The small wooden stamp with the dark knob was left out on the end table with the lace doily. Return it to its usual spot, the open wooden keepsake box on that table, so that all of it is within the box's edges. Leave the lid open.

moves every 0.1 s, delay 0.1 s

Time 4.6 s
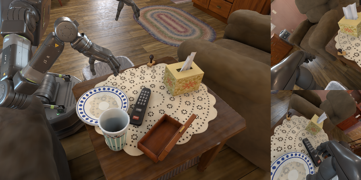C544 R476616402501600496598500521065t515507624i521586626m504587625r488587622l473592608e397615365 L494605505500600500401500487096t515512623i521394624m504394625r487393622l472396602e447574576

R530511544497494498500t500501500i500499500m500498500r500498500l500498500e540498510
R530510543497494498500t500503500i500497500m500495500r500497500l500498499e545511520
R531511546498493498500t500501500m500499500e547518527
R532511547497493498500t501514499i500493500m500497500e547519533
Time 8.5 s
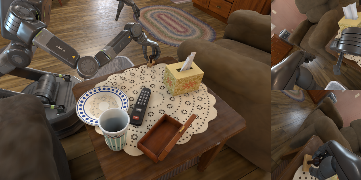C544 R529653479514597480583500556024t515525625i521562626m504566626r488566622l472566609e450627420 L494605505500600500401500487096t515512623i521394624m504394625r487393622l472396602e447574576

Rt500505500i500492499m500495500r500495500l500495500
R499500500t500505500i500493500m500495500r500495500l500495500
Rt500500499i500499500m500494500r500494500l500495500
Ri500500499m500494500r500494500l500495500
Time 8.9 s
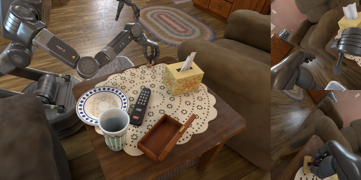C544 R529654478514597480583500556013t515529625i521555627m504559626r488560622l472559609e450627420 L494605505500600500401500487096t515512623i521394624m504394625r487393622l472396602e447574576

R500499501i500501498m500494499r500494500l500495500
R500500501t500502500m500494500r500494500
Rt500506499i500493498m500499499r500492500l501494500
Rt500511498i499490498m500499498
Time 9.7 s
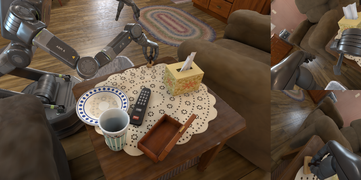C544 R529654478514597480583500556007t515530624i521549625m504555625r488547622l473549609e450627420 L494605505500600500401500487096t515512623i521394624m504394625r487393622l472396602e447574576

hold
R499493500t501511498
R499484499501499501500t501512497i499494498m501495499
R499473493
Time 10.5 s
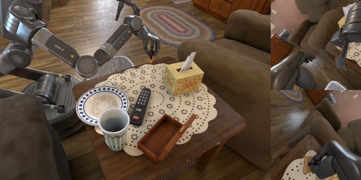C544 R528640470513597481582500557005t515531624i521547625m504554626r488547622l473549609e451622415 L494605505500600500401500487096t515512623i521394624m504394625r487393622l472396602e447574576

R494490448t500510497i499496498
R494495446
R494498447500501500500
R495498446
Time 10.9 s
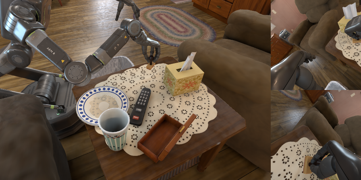C544 R526637446514597481583499556004t515532624i521547624m504554626r488547622l473549609e443619396 L494605505500600500401500487096t515512623i521394624m504394625r487393622l472396602e447574576

R496498447
R497498446500501500500
R498499446
R500498446500501499500
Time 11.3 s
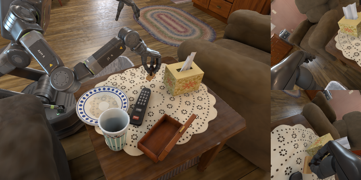C544 R525637423514597481583499555004t515532624i521547624m503554626r488547622l473549609e435617385 L494605505500600500401500487096t515512623i521394624m504394625r487393622l472396602e447574576

R502498446
R504498447
R505499447500501500500
R507498447
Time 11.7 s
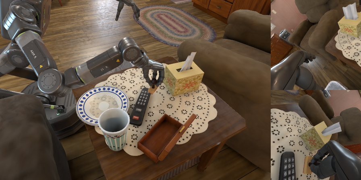C544 R527637404514597481584498555004t515532624i521547624m504554626r488547622l473549609e431614379 L494605505500600500401500487096t515512623i521394624m504394625r487393622l472396602e447574576

R507498446500501499500t500511497i500495498m501493497
R508498446t499509498i500496499
R507499447t499511497i499495498
R507499449500501499500t500512496m501492496
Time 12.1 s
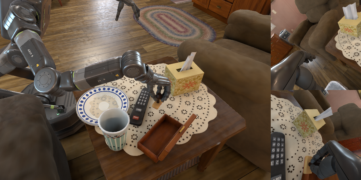C544 R531637381515597482584498554004t515532624i522547625m504555626r488547622l473549609e430610377 L494605505500600500401500487096t515512623i521394624m504394625r487393622l472396602e447574576

R506501452t500514496i499495498
R505504459
R504505470
R501504482m500491496
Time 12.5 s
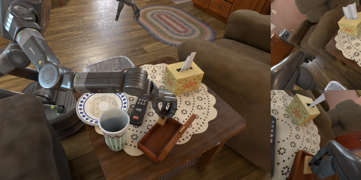C544 R534639361515597482585497553004t515532624i521547624m505555626r488547622l473549609e436605379 L494605505500600500401500487096t515512623i521394624m504394625r487393622l472396602e447574576

R500501492
Rt500509497i500498499m500493496
hold
hold
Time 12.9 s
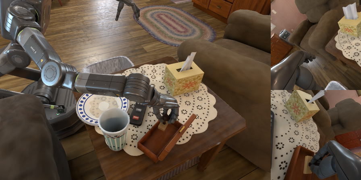C544 R535640359515597482585497553004t515532624i521547624m504554625r488547622l473549609e437604380 L494605505500600500401500487096t515512623i521394624m504394625r487393622l472396602e447574576

Rm501492497
R498498501
R497501499
R495506495
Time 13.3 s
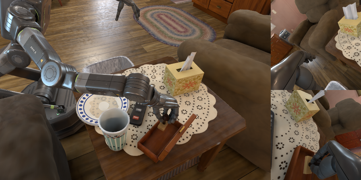C544 R534640359515597481585497553004t515532624i521547624m504554626r488547622l473549609e437604380 L494605505500600500401500487096t515512623i521394624m504394625r487393622l472396602e447574576

R495512494
R496518497
R498521501
R499519502
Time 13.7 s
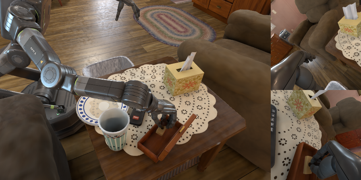C544 R533647357515597482585497553004t515532624i521547624m504554626r488547622l473549609e436607380 L494605505500600500401500487096t515512623i521394624m504394625r487393622l472396602e447574576

R499513501
R498509501
R498505501
hold
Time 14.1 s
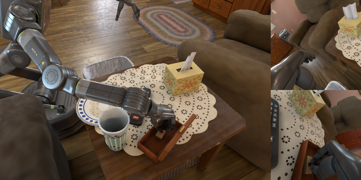C544 R533652357515597482585497553004t515532624i521547624m504554626r488547622l473549609e436608381 L494605505500600500401500487096t515512623i521394624m504394625r487393622l472396602e447574576

Rt499509498m500492495
hold
hold
hold
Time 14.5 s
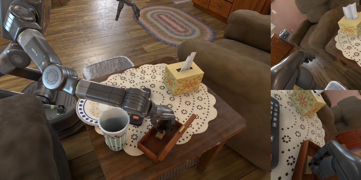C544 R533653357515597481585497553004t515532624i521547624m503554625r488547622l473549609e436608381 L494605505500600500401500487096t515512623i521394624m504394625r487393622l472396602e447574576

hold
R499497502
hold
R498497502
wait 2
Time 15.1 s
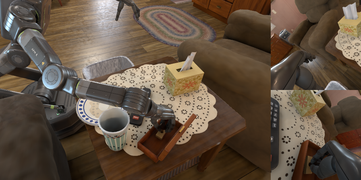C544 R533652358515597481585497553004t515532624i521547624m503554625r488547622l473549609e436609381 L494605505500600500401500487096t515512623i521394624m504394625r487393622l472396602e447574576

hold
Rt499505499i500499500m501496498
Rt499500500i500499500m500499500
Rt500499500i500501500m500501500r500501500l500501500
Rt500499500i500502500m500501500r500502500l500502500
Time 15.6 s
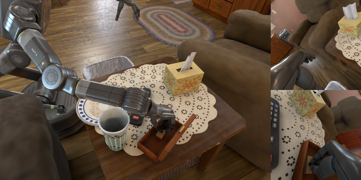C544 R533652358515597482585497553006t515531624i522547625m503555626r488547622l473549609e436609381 L494605505500600500401500487096t515512623i521394624m504394625r487393622l472396602e447574576

Rt500499499i501507501m500502499r500503500l500503500
Rt500498500i500503500m500503500r500504500l500504500
Rt500493500i501515501m500510500r500512500l499511500
Rt500488500i500521501m500515500r500525501l499520500
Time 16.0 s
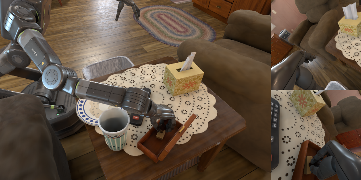C544 R533652358515597481585497553008t514529624i521547624m503557625r488550622l473552609e436609381 L494605505500600500401500487096t515512623i521394624m504394625r487393622l472396602e447574576

Rt501491500i500522500m501512500r500519500l500518500
Rt501496500
Rt500501500i500506500l501505500
Rt500502500
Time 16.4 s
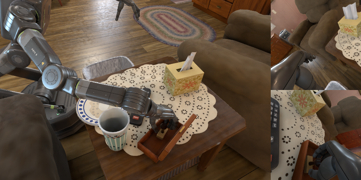C544 R533652358515597481585497553037t515519624i521570625m504572626r488572622l472573609e436609381 L494605505500600500401500487096t515512623i521394624m504394625r487393622l472396602e447574576

Rt500502500r500501500
hold
R498495501t500497500i500505500m500504500r500504500l500504500
R498488502
R497478503t500497500
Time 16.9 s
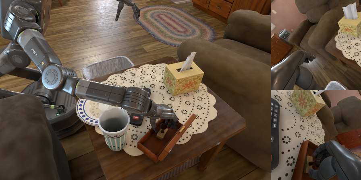C544 R533651358515597481585497553042t515519624i521576625m504575626r488576622l473578609e435608380 L494605505500600500401500487096t515512623i521394624m504394625r487393622l472396602e447574576

R496468504
R493460505t500495500i500504500m500505500r500505500l500505500
R489455507t500490500i500509500m500509500r500510500l500507500e490488487
R484456509r500508500e485488485
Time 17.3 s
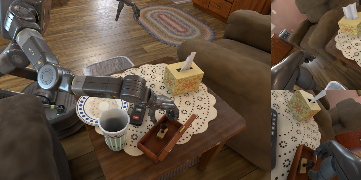C544 R531636359516597481585497553053t515513624i521581625m504581626r487581622l473583609e432605376 L494605505500600500401500487096t515512623i521394624m504394625r487393622l472396602e447574576

R478463512t500495500e480493484
R477472512l500502500
R479482510l500502500
R486489507l500502500
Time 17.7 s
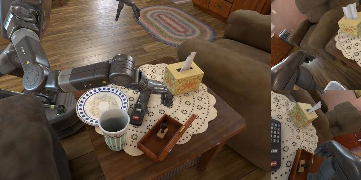C544 R523625363516597481585497553062t515508624i521585625m504585626r487585622l472587609e424602369 L494605505500600500401500487096t515512623i521394624m504394625r487393622l472396602e447574576

R493494504
hold
hold
hold
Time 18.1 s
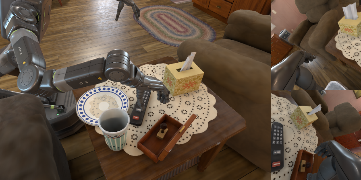C544 R521624364515597481585497553062t515508624i521585625m504585626r487585622l472588609e423602369 L494605505500600500401500487096t515512623i521394624m504394625r487393622l472396602e447574576

hold
hold
R499499500
hold
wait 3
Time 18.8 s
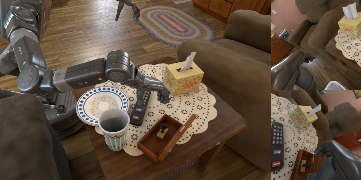C544 R521624364515597481585497553062t515508624i521585625m504585626r487585622l472588609e423602369 L494605505500600500401500487096t515512623i521394624m504394625r487393622l472396602e447574576

hold
hold
hold
hold
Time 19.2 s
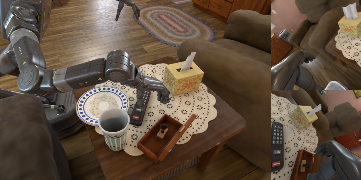C544 R521624364515597481585497553062t515508624i521585625m504585626r487585622l472588609e423602369 L494605505500600500401500487096t515512623i521394624m504394625r487393622l472396602e447574576

hold
hold
hold
hold
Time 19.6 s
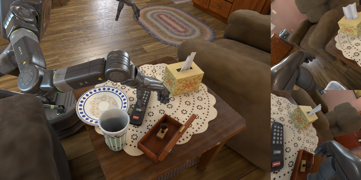C544 R521624364515597481585497553062t515508624i521585625m504585626r487585622l472588609e423602369 L494605505500600500401500487096t515512623i521394624m504394625r487393622l472396602e447574576

done
